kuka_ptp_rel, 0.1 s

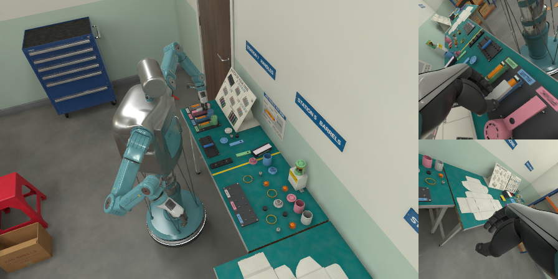R joints -22 50 63 132 59 -101 23, 287 -521 330, 1 0 -100, 91 -42 1, 38, tips 15 20 125, 21 73 125, 4 73 125. L joints 30 106 -87 101 158 -32 -121, 183 520 102, -6 12 -99, -51 85 14, 18, tips 16 -30 124, 20 -63 125, 4 -63 125. Torso joints 397. Base. Camera 628 -1171 1536, -17 68 -71, 98 17 -7

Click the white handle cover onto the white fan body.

R: PTP_REL {A1 0.04, A2 0.10, A3 0.01, A4 -0.01, A5 0.05, A6 -0.06, A7 0.08}
L: PTP_REL {A1 5.21, A2 0.48, A3 -5.70, A4 -3.24, A5 -0.21, A6 -2.87, A7 -2.40}
L: GRIP(3.6)
